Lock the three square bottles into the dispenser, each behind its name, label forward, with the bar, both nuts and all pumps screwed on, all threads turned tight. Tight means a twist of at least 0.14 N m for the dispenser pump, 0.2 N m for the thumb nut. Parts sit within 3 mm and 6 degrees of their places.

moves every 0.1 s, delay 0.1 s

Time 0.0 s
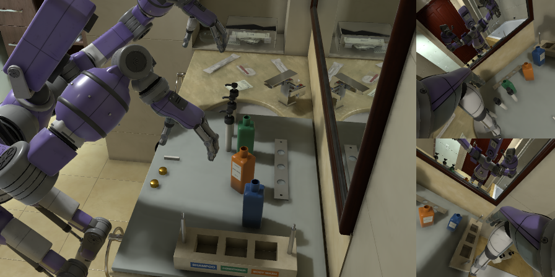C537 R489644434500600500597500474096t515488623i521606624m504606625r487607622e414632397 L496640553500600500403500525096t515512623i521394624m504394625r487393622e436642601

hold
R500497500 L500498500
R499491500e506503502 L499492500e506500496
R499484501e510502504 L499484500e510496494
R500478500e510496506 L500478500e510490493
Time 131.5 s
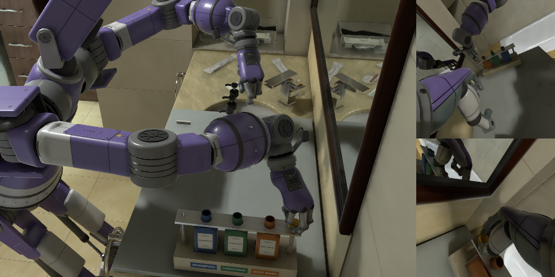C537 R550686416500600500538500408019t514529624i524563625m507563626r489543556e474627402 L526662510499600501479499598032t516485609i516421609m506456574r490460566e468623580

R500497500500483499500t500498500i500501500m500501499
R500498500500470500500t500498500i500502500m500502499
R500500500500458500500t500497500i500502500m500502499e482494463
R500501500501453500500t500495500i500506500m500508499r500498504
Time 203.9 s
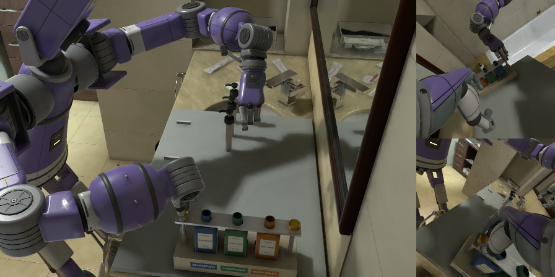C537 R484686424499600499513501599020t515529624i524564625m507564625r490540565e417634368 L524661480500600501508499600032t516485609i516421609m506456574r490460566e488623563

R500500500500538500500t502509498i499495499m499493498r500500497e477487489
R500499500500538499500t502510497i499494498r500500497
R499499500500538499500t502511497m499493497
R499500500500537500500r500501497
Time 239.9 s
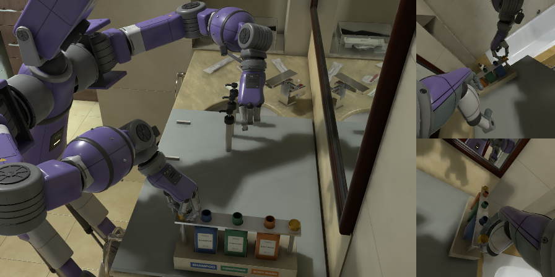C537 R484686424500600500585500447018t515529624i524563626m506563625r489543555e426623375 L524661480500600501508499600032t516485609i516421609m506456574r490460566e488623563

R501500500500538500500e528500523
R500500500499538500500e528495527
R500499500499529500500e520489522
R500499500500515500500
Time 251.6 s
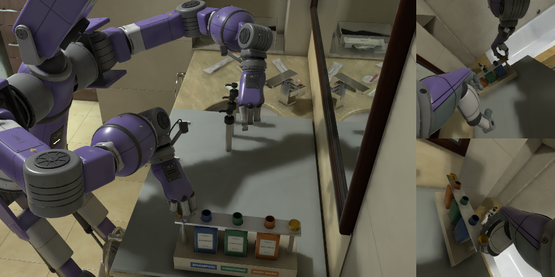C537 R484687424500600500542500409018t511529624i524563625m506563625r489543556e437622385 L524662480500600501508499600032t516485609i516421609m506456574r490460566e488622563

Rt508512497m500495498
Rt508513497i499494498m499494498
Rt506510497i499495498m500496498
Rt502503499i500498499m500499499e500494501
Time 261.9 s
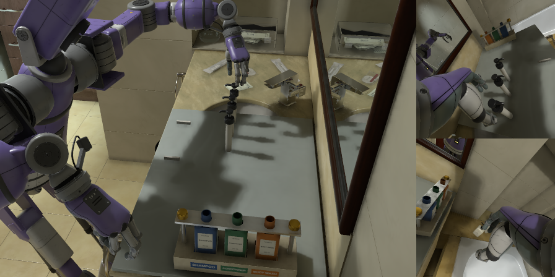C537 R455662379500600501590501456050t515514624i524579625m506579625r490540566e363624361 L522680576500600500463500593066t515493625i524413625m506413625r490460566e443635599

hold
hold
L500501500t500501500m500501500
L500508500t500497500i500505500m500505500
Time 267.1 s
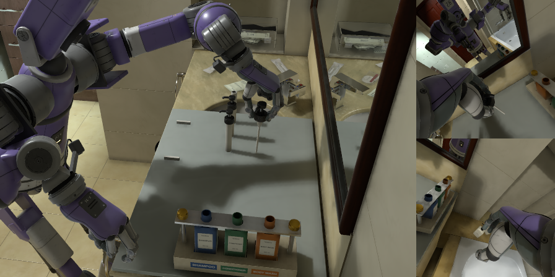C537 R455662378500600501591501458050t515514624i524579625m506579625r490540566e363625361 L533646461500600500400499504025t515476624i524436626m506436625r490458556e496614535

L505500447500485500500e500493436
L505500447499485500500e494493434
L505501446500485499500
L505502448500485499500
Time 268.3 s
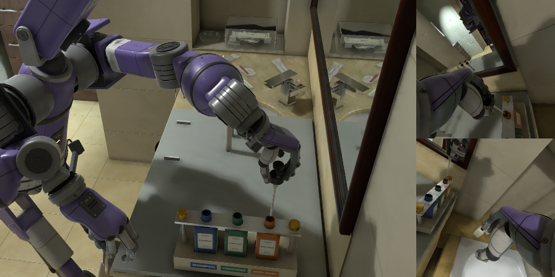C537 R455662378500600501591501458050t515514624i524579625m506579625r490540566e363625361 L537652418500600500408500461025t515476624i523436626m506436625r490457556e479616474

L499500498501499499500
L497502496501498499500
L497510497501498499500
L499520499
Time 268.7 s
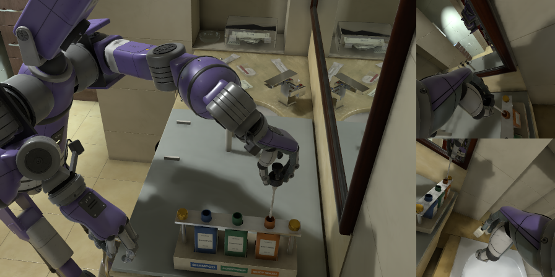C537 R455662378500600501591501458050t515514624i524579625m506579625r490540566e363625361 L536653417501600501409501460025t515476624i523436626m506436625r490457556e477617473

L501532501
L501539501
L500543500
L500540499e505519503
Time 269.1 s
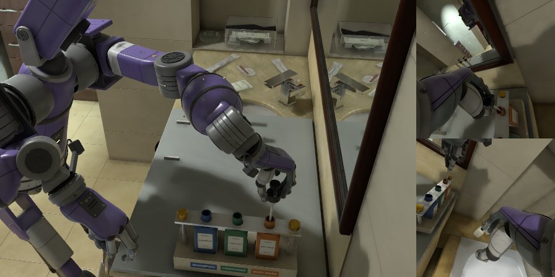C537 R455662378500600501591501458050t515514624i524579625m506579625r490540566e363625361 L536669417501600501409502459025t515476624i523436626m506436625r490457556e481625475

L500531500e503512502
L500521500
L500511500
L500505500
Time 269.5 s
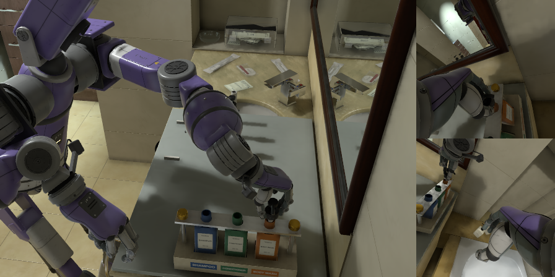C537 R455662378500600501591501458050t515514624i524579625m506579625r490540566e363625361 L536679417501600501409502459025t515476624i523436626m506436625r490457556e482629476

hold
hold
hold
L499499501500501500500
L499500502501502499500
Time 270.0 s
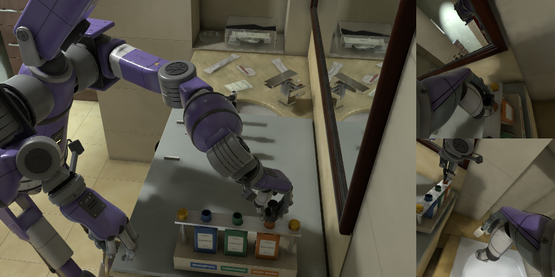C537 R455662378500600501591501458050t515514624i524579625m506579625r490540566e363625361 L536679417501600501409502460025t515476624i523436626m506436625r490457556e482629476

L499501502501502498500
L499503501
L500504500
L500505500
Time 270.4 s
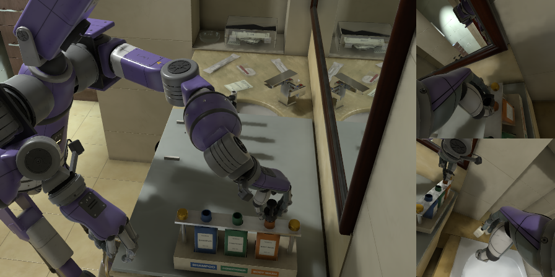C537 R455662378500600501591501458050t515514624i524579625m506579625r490540566e363625361 L536680418503600502408504462025t515476624i523436626m506436625r490457556e483630478

L500505500
L500505500
L500505500
L500505500
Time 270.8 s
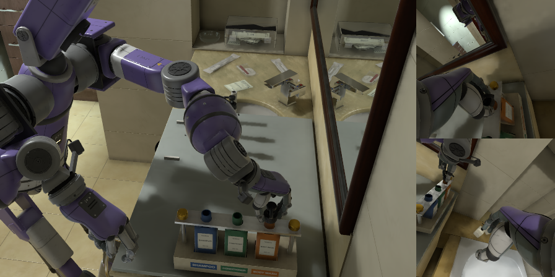C537 R455662378500600501591501458050t515514624i524579625m506579625r490540566e363625361 L536682418503600502408504462025t515476624i523436626m506436625r490457556e483631478

L500504500
hold
L500500500
hold
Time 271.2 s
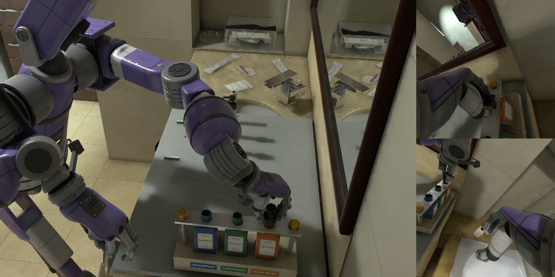C537 R455662378500600501591501458050t515514624i524579625m506579625r490540566e363625361 L536683418503600502408504462025t515476624i523436625m506436625r490457556e483631478

hold
hold
hold
hold
L500497500
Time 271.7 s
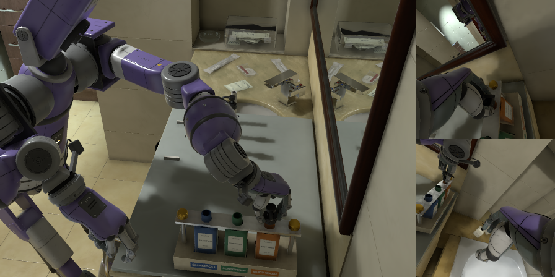C537 R455662378500600501591501458050t515514624i524579625m506579625r490540566e363625361 L536683418503600502408504462025t515476624i523436625m506436625r490457556e483631478

L500494499
L500492499
L499493500
hold
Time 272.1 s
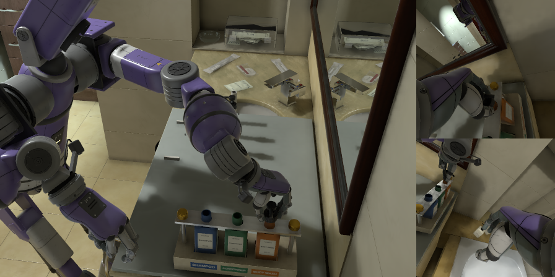C537 R455662378500600501591501458050t515514624i524579625m506579625r490540566e363625361 L536680417503600502408504462025t515476624i523436625m506436625r490457556e483630478

L500498500
hold
hold
hold
L501500501500499501500
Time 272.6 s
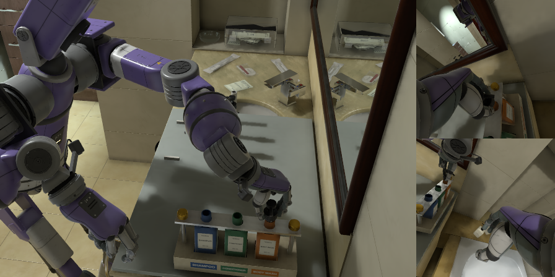C537 R455662378500600501591501458050t515514624i524579625m506579625r490540566e363625361 L536680417503600502408504462025t515476624i523436625m506436625r490457556e483630478

L502500502500499503500
L502501502500499503500
L501503501
L500505500
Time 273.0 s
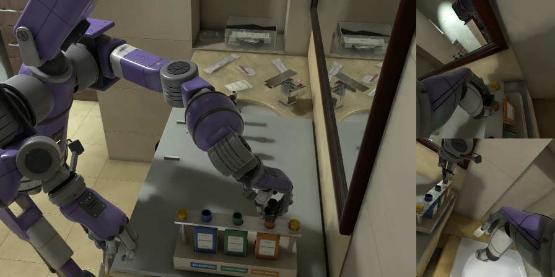C537 R455662378500600501591501458050t515514624i524579625m506579625r490540566e363625361 L536680418500600502408500460025t515476624i523436625m506436625r490457556e483630477

L500505500
L500505500
L500504500
L500504500
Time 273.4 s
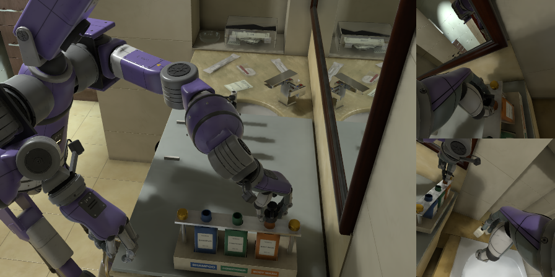C537 R455662378500600501591501458050t515514624i524579625m506579625r490540566e363625361 L536682418500600502408501460025t515476624i523436625m506436625r490457556e483631477

L500505500
L500506500
L500505500
L500503500
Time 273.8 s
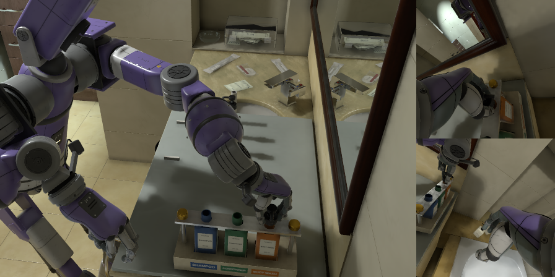C537 R455662378500600501591501458050t515514624i524579625m506579625r490540566e363625361 L536684418500600502408501460025t515476624i523436625m506436625r490457556e483632477

hold
L500501500
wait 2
L500501500500505500500
L500502500500510500500
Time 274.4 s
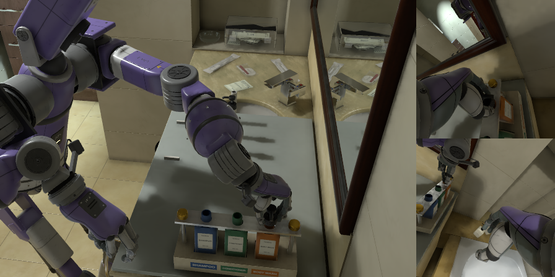C537 R455662378500600501591501458050t515514624i524579625m506579625r490540566e363625361 L536685418500600502407501463025t515476624i523436625m506436625r490457556e484632478

L500502500500517501500t500484496m500506498
L500501500500523501500
L500501500499526500500e518496529
L500501500499527500500
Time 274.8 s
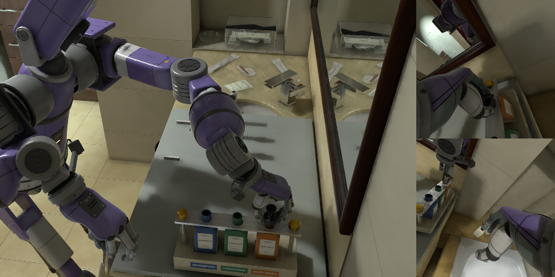C537 R455662378500600501591501458050t515514624i524579625m506579625r490540566e363625361 L536685418500600502400501492025t515476624i523436625m506436625r490457556e490632488

L500501500500527500500
L500501500500526500500
L500501500500526500500
L501501501500527501500
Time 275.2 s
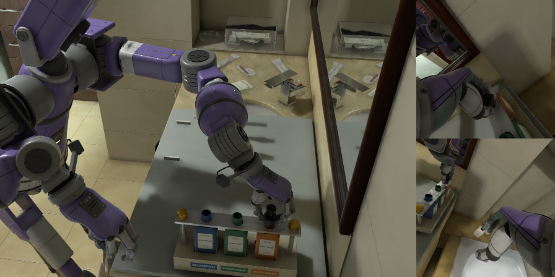C537 R455662378500600501591501458050t515514624i524579625m506579625r490540566e363625361 L536685418501600502405501530025t515476624i523436625m506436625r490457556e495632499

L501501501499526501500e506501522
L501501501499525500500
L500501501500515500500
hold
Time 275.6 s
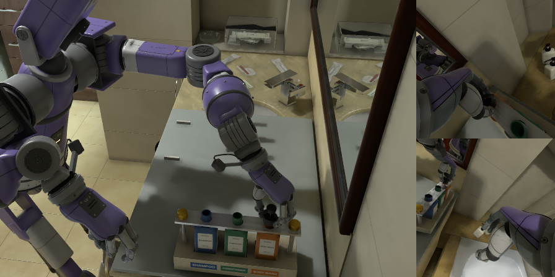C537 R455662378500600501591501458050t515514624i524579625m506579625r490540566e362625361 L536685418502600501419501559025t515476624i523436625m506436625r490457556e497632505

L501501500500501500500
hold
hold
L500501500t500488498i499507498m500505499
L500499500t500496499i500503499m500502499
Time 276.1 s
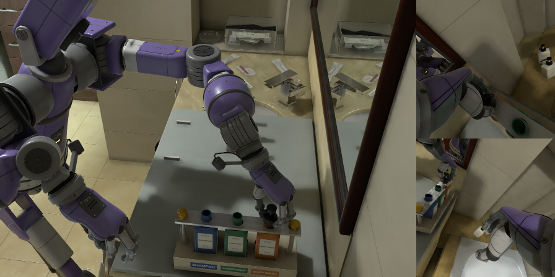C537 R455662378500600501591501458050t515514624i524579625m506579625r490540566e363625361 L536685418502600501420501560025t515476624i523436625m506436625r490457556e497632505

L500491500t500501500i500499500m500499500
L500480500t500501500i500499500
L500469499t500501500i500498500m500498500
L500466498499501500500t500502500i500497500m500497500
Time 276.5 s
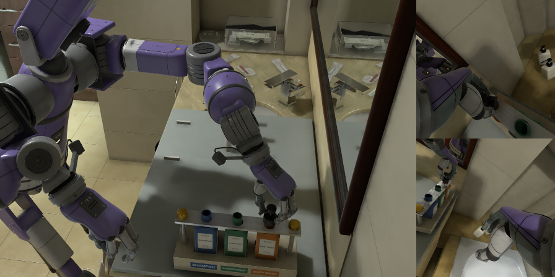C537 R455662378500600501591501458050t515514624i524579625m506579625r490540566e363625361 L536677418502600501420501560028t515477625i523434625m506435625r490457556e497629506

L502475493497503497500t500507500i500490500m500490500r500502504
L504485487493506493500t500512500i500485500m500485500r500503506e501495501
L505493481490508490500t500513500i500485500m500484500r500503507
L505497480489508490500t500507500r500501506
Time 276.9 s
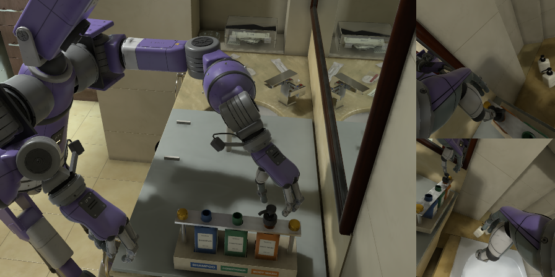C537 R455662378500600501591501458050t515514624i524579625m506579625r490540566e363625361 L538670412510599492425513565053t515488625i524420626m506420625r490460562e497627506

L504501482490507491500
L504506485492506492500
L503512491495504495500r500500501
L500515497498501498500
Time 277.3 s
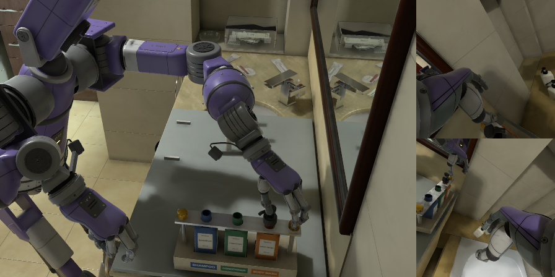C537 R455662378500600501591501458050t515514624i524579625m506579625r490540566e363625361 L540672405520596479434529569060t515491625i524416626m506416625r490460565e497632506

L494511505499497500500
L488504512500494500500
L489500518500493500500
L493501521500493500500e503496517
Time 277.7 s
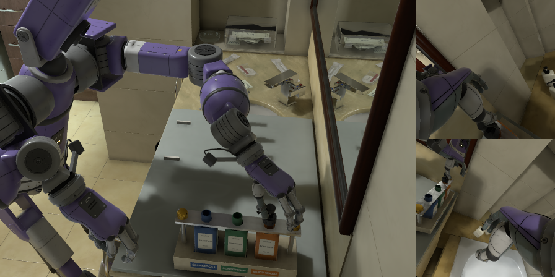C537 R455662378500600501591501458050t515514624i524579625m506579625r490540566e363625361 L536674410522596480429530564058t516489625i524416626m506416625r490460566e498634510

L502501522500493500500t499503500
L508501522501493500500
L514501518501493501500
L518500513500493500500t498503499
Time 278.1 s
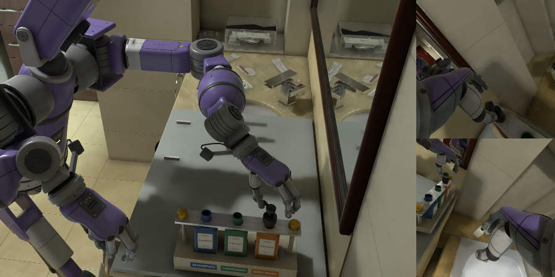C537 R455662378500600501591501458050t515514624i524579625m506579625r490540566e363625361 L539675418523596482423529557060t516491625i524416626m506416625r490460566e499633516

L521500507500493500500t498502499
L522500501500493500500t497500499
L520501493500493500500
L516501487500493500500t498497500
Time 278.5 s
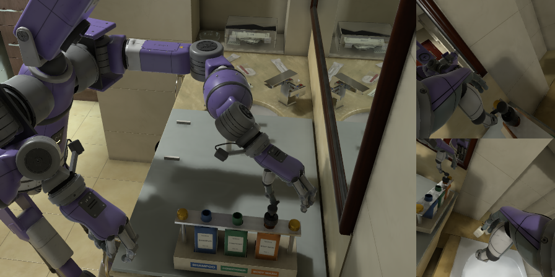C537 R455662378500600501591501458050t515514624i524579625m506579625r490540566e363625361 L548675419525596485417529548063t514494624i524416626m506416625r490460566e498634513

L510500483500493500500
L504500481500493499500t500496501
L497500481500493499500e492497474
L491500483500493500500t502496501e493496475
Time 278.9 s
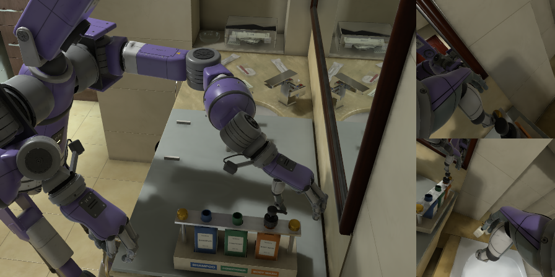C537 R455662378500600501591501458050t515514624i524579625m506579625r490540566e363625361 L550675412526596488413529539061t512492624i524416626m506416625r490460566e495634501

L486500488500493500500t503497500
L481502493500493500500t504498500
L480500500500493499500
L480501506501493500500t504503500
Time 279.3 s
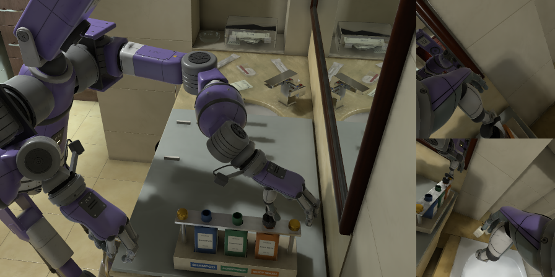C537 R455662378500600501591501458050t515514624i524579625m506579625r490540566e363625361 L543675409528596490409529530055t514486624i524416626m506416625r490460566e494633496

L483501513501493500500
L488500518500493500500t501505500
L495500522500493500500t500505500
L501501523500493500500t498505500e504496513
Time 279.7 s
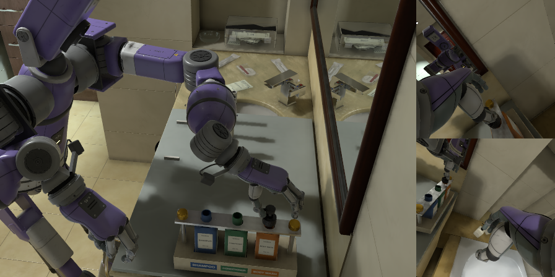C537 R455662378500600501591501458050t515514624i524579625m506579625r490540566e363625361 L538675416529595493407530521058t518489624i524416626m506416625r490460566e495633501

L508501521501493501500t497505500
L513500518501493501500t496503500
L518501513500493500500t496501500
L521501507500493500500t496499500
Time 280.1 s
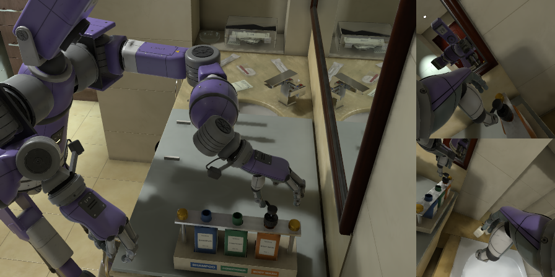C537 R455662378500600501591501458050t515514624i524579625m506579625r490540566e363625361 L543675424529596496405529511063t516494624i524416626m506416625r490460566e496632504

L521500500501493500500
L519500493500493500500t498497500
L514500487500493499500t499496500
L509501483500493499500t500495500
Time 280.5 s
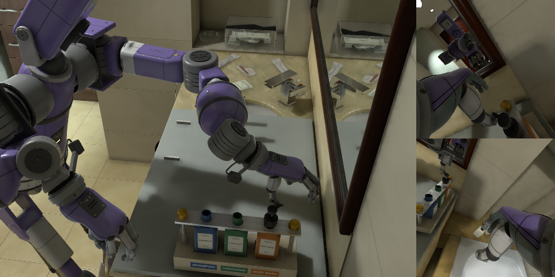C537 R455662378500600501591501458050t515514624i524579625m506579625r490540566e363625361 L551676422529596500404529501063t513494624i524416626m506416625r490460566e494633496

L502501481500493500500t501495500
L497499482500494500500t502496500
L496491488500496499500t503497500
L497484495500498500500t504499500
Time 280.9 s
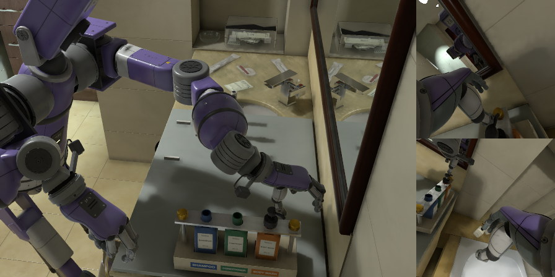C537 R455662378500600501591501458050t515514624i524579625m506579625r490540566e363625361 L551674415529596502404529493058t513489624i524416626m506416625r490460566e488633484

L494486501499496503500t502501500
L489493503498492507500t501502500
L485499504498489510500t500502500
L482502504498488511500
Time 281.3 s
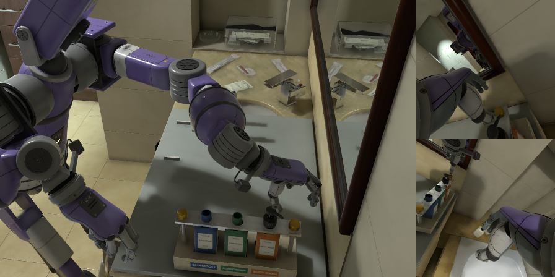C537 R455662378500600501591501458050t515514624i524579625m506579625r490540566e363625361 L546671416520598503404520482059t515490624i524416626m506416625r490460566e486631482

L481504505497488511500
L482504505497488512500e496496494
L485503505498490510500
L489502503499492508500
